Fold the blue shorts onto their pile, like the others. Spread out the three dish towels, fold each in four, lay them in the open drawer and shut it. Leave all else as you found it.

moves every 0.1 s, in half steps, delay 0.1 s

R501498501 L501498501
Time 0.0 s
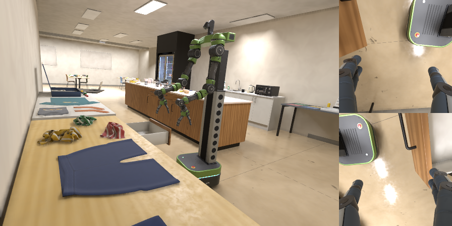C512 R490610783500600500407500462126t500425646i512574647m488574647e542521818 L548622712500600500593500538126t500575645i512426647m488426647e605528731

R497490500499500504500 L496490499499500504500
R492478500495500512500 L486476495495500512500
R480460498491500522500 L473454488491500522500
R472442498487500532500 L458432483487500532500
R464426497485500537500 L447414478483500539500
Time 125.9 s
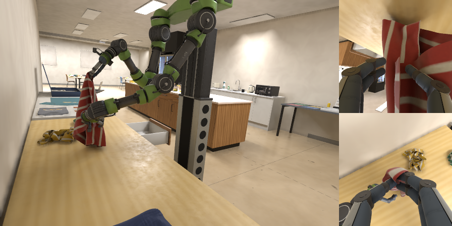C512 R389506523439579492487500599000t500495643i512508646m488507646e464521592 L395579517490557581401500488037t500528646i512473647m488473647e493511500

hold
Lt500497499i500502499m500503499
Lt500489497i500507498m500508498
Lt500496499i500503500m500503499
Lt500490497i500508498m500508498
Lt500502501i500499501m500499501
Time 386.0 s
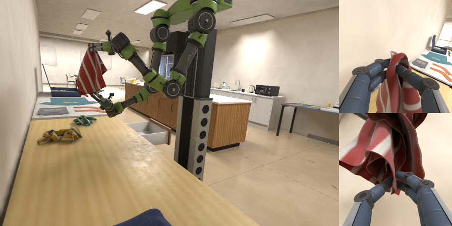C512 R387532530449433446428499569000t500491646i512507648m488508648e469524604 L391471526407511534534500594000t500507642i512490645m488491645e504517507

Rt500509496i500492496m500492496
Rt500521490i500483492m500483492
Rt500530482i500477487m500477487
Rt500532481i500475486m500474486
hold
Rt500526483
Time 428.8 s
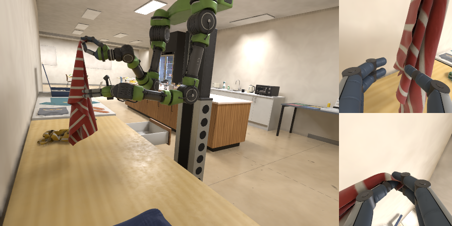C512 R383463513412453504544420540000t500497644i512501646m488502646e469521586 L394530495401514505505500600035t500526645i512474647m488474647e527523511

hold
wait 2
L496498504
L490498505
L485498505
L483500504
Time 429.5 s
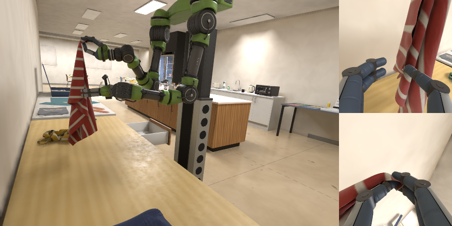C512 R384463513412453504544420540000t500497644i512501646m488502646e469521586 L392530496401514505505500600035t500526645i512474647m488474647e525523510

L483504504
L486506501
L489510498
L488512495
L490512493
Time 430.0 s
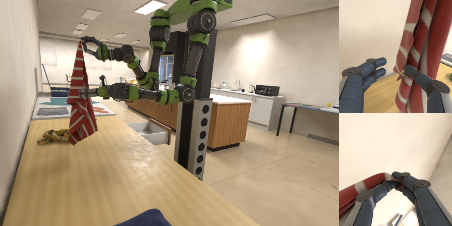C512 R383463513412453504544420540000t500497644i512501646m488502646e469521586 L389531496401514505505500600035t500526645i512474647m488474647e523523509

L491514492
L493514493
L494516492
L494516492
L494516492
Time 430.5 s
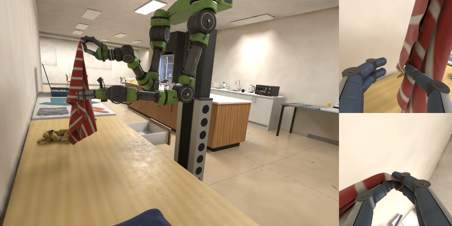C512 R383463513412453504544420540000t500497644i512501646m488502646e469521586 L387534494401514505505500600035t500526645i512474647m488474647e520522508

L495514493
L495514493
hold
hold
hold
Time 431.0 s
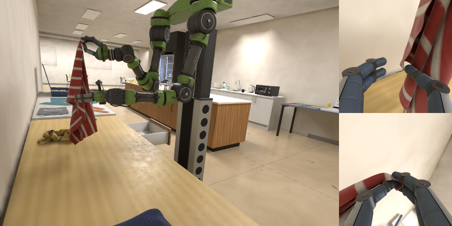C512 R383463513412453504544420540000t500497644i512501646m488502646e469521586 L386537492401514505505500600035t500526645i512474647m488474647e518522507

L501500501
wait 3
L496498504
L492498506t500496499i500503499m500503499
L488498508t500498500i500503500m500503500
L486498509t500494499i500505499m500505499
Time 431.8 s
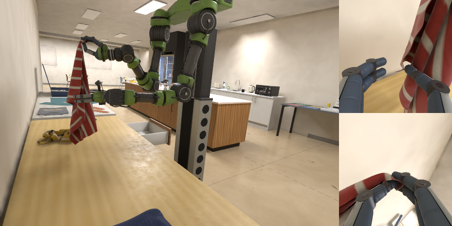C512 R383463513412453504544420540000t500497644i512501646m488502646e469521586 L385537492401514505505500600034t500526645i512475646m488475646e518522507

L486498509t500498501i500502501m500502501
L486500509t500495499i500504499m500504499
L486500509t500487495i500510497m500510497
L488500508t500497499i500502499m500502499
L492498506t500493498i500506499m500506499
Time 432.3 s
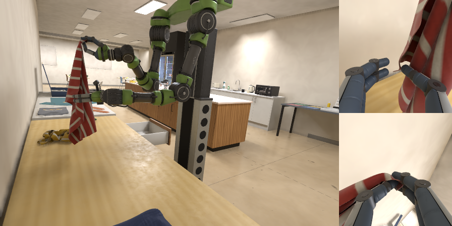C512 R383463513412453504544420540000t500497644i512501646m488502646e469521586 L382537494401514505505500600014t500515642i512484645m488484645e515521506

L496498504t500507503i500496502m500496502
hold
hold
hold
hold
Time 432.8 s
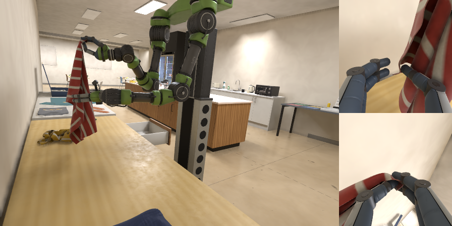C512 R383463513412453504544420540000t500497644i512501646m488502646e469521586 L381537494401514505505500600022t500520645i512481646m488481646e515521506

hold
hold
hold
hold
L500498503t500499500i500501500m500501500
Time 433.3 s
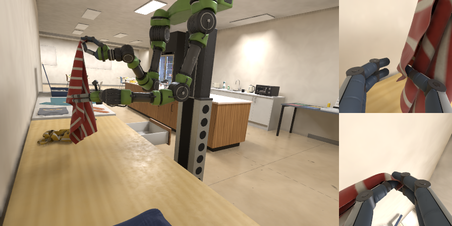C512 R383463513412453504544420540000t500497644i512501646m488502646e469521586 L381537494401514505505500600023t500521645i512480646m488480646e515521506

L502498504t500493498i500506499m500506499
L500498506t500498500i500502500m500502500
L500498506t500493497i500506498m500506498
L500500506t500500502i500502501m500502501
L500500506t500498501i500503501m500503501
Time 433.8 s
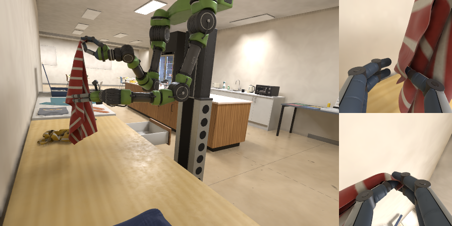C512 R383463513412453504544420540000t500497644i512501646m488502646e469521586 L380537495401514505505500600013t500515644i512485645m488485645e515521507

L500500506t500499502i500502501m500502501
L500498506t500496500i500505500m500505500
L500498506t500495500i500505500m500505500
L500498506t500495500i500505500m500505500
Lt500495500i500505500m500505500
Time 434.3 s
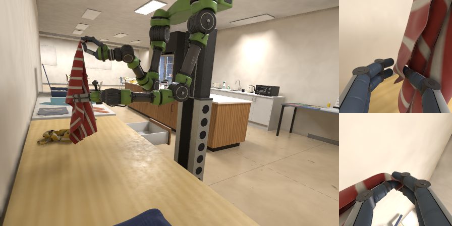C512 R383463513412453504544420540000t500497644i512501646m488502646e469521586 L380538495401514505505500600005t500512645i512489647m488489647e515521507

Lt500495500i500505500m500505500
Lt500495500i500505500m500505500
Lt500495500i500505500m500505500
Lt500494499i500506499m500506499
Lt500489495i500509496m500509496
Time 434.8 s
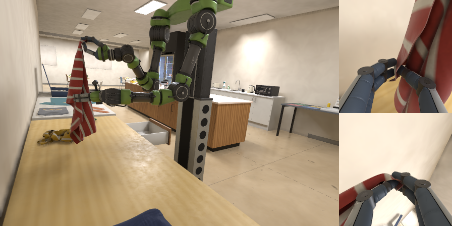C512 R383463513412453504544420540000t500497644i512501646m488502646e469521586 L380538496401514505505500600000t500507647i512494648m488494648e514521507

Lt500479488i500518491m500517491
Lt500470480i500525486m500525486
hold
hold
Lt500472482
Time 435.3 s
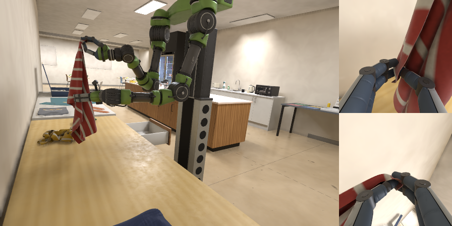C512 R383463513412453504544420540000t500497644i512501646m488502646e469521586 L380538496401514505505500600000t500505645i512497647m488496647e514521507

hold
hold
hold
R502498504503498500500 L510492493493498499500
R502498507504496498500 L518486484487496496500
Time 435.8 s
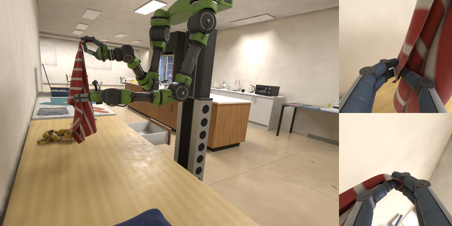C512 R383463513412453503544420540000t500497644i512501646m488502646e469521586 L380537496401514505505501600000t500505645i512497647m488496647e515521507

R502498513508494494500 L533476470477494495500
R504498517511492491500 L545468460469494493500
R502502518514490488500 L550462454464492492500
R504502520515488489500 L553460451460492490500
R502504518515486489500 L553460451460492490500
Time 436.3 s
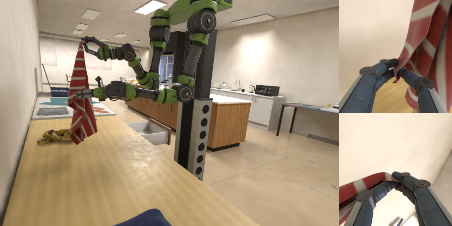C512 R383464515410457496538415537000t500497644i512501646m488502646e469521588 L387533489402518499502518598000t500505645i512497647m488496647e519522508

R502506518515486489500 L552460450460492490500
R502508518515488489500 L550460454460490490500
R502508518515488489500 L548458457460490490500
R502508518516488488500 L549456461460490490500
R502510518515486487500 L548454463460492490500
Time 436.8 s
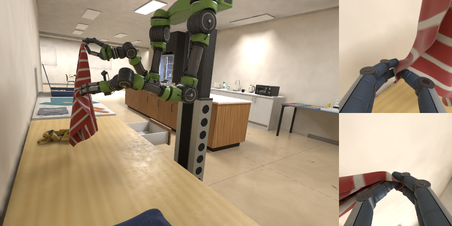C512 R383465518408465484529409531000t500498644i512501646m488502646e470522592 L396525479403522488499543590000t500505645i512498647m488496647e525523509

R502512518515488487500 L548452465460492490500
R502514518515488489500 L547452467460492490500
R502514518515488489500 L544452470460492490500
R502516518515486489500 L543450471460490490500
R502518518515486489500 L541448476460490490500
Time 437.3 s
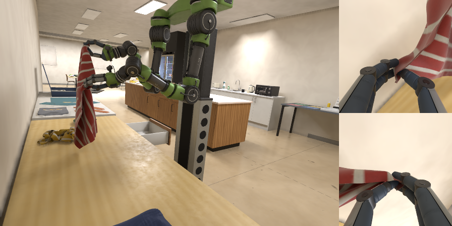C512 R384468521407475473519405523000t500498644i512501646m488503647e471523595 L405516471406523476498566575000t500505645i512498647m488496647e528524510

R501520520515486489500 L542448478460490490500
R501522520515488489500 L539446481460492490500
R501522520515488489500 L538448486460492490500
R501524517516488488500 L536446487460492490500
R501524517516488488500 L535446489460492490500
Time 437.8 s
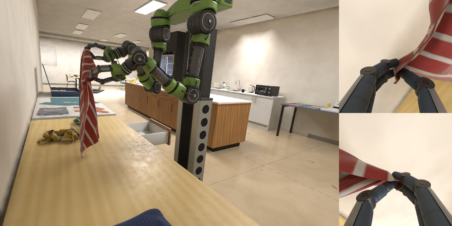C512 R383473524408485463510402515000t500498644i512501646m488503647e471523598 L413506467409521465499584554000t500504645i512498647m488496647e529524511

R501526517515488487500 L534446493460490490500
R502528518514488488500 L531446496460490490500
R502530518514486488500 L530446500460490490500
R502532518515486489500 L527446503460492490500
R502532518515486489500 L526446505460492490500
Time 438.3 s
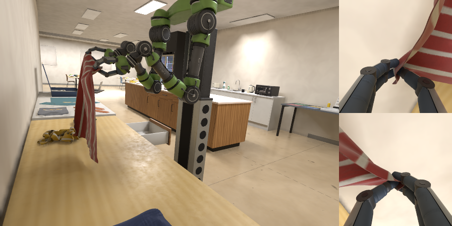C512 R383479527411497454500400505000t500498644i512501646m488503647e472524600 L419496465412516455502595530000t500504645i512499646m488496647e529524512

R501534517515488489500 L526448505461492489500
R502530515512490490500 L523454505467492492500
R502524513511492491500 L519462503473494494500
L513476504
R502506504504496498500 L509488502490498499500
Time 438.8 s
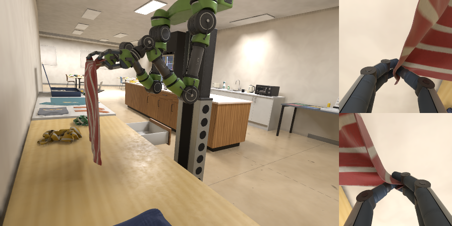C512 R383485529415507448494400496000t500498643i512501646m488503647e472524602 L423487465415509448507600507000t500504645i512499646m488496647e528524513

hold
hold
L501498501
hold
hold
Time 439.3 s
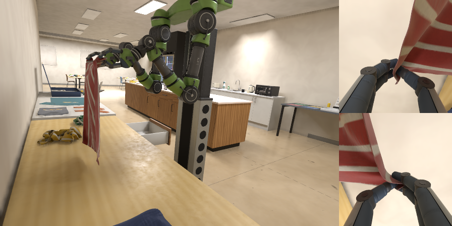C512 R383486529416508447493400495000t500498643i512501646m488503647e472524603 L423486465416508447507600504000t500504645i512499646m488496647e528524513

hold
hold
hold
hold
hold
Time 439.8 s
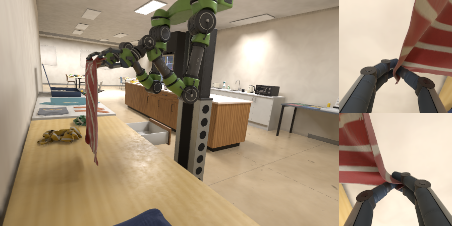C512 R383486529416508447493400495000t500498643i512501646m488503647e472524603 L423486465416508447507600505000t500504645i512499646m488496647e528524513

hold
hold
B499500500
B494500500
B486500500
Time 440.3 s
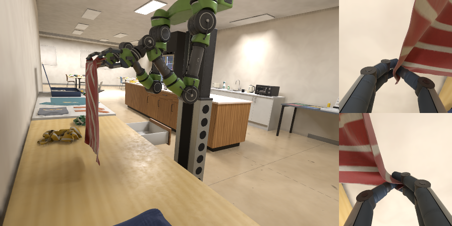C512 R384486530416508447493400495000t500498643i512501646m488503647e473524603 L423486466416508447507600505000t500504645i512499646m488496647e529524513

B476500500
B466500500
B457500499
B450501499
B444501499
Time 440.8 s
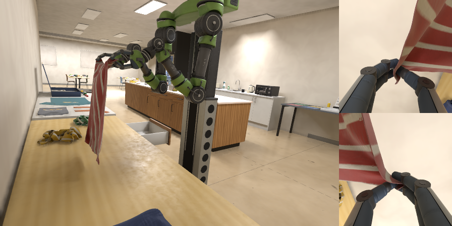C512 R399486540416508447493400495000t500498643i512501646m488503647e489524613 L439486476416508447507600504000t500504645i512499646m488496647e545524523

B438500500
B433500500
B430501500
B428501499
R506498503 B427500499
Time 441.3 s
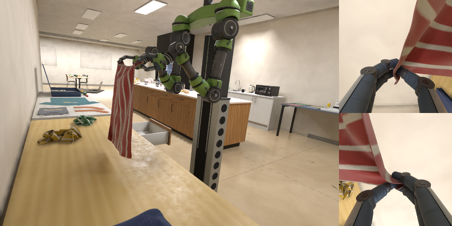C512 R425486556416508447493400495000t500498643i512501646m488503647e511524627 L465486492416508447507600505000t500504645i512499646m488496647e567524537

L504498501 B427500499
B428501499
B431501499
B435500500
B441500500
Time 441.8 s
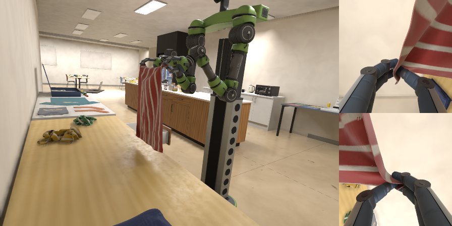C512 R460486578415508447493400495000t500498643i512501646m488503647e549524651 L499486514415508447507600504000t500504645i512499646m488496647e604524561

B447500500
B455501499
B462500500
B471500500
B480500500
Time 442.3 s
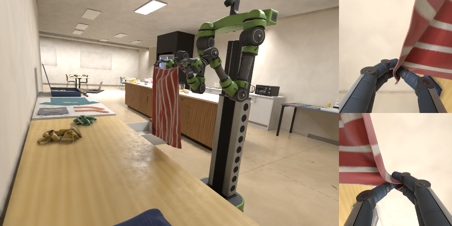C512 R479485590415508447493400495000t500498643i512501646m488503647e568524663 L519485526415508447507600504000t500504645i512499646m488496647e623524573

B490500499
hold
hold
hold
hold
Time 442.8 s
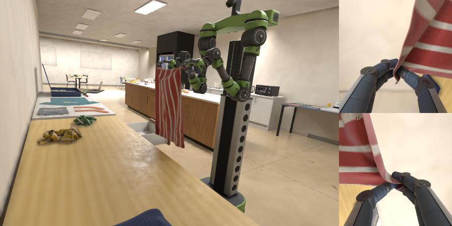C512 R480486591415509447493400495000t500498643i512501646m488503647e570524664 L519486527415508448507600505000t500504645i512499646m488496647e625524574

hold
hold
hold
hold
hold
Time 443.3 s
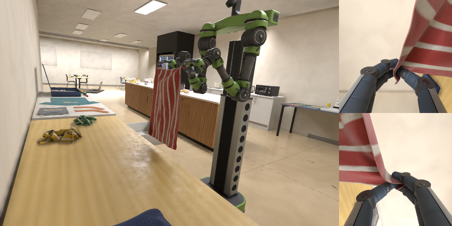C512 R481486592415508447493400495000t500498643i512501646m488503647e570524664 L520486527415508448507600504000t500504645i512499646m488496647e625524574

hold
hold
hold
hold
hold
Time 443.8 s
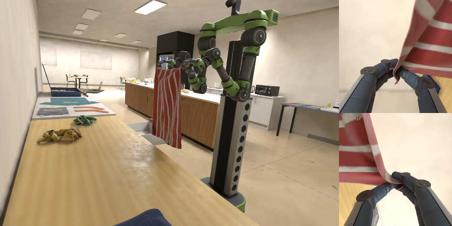C512 R480486592415508447493400495000t500498643i512501646m488503647e570524664 L520486527415508448507600504000t500504645i512499646m488496647e625524574

hold
hold
hold
R501520501501500499500 L503520500501500499500
R503542500503500494500 L507542498503500494500
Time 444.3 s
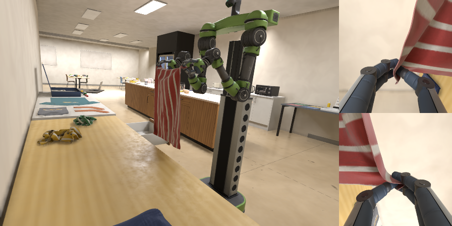C512 R480486591415508447493400495000t500498643i512501646m488503647e570524664 L520486527415508448507600505000t500504645i512499646m488496647e625524574

R504578501507500490500 L508578497505500491500
R504602501508500488500 L513604495507500487500
R504624501509498484500 L514624494509498484500
R503630500511498483500 L512632492512498481500
R503634500514498475500 L508634497514500475500
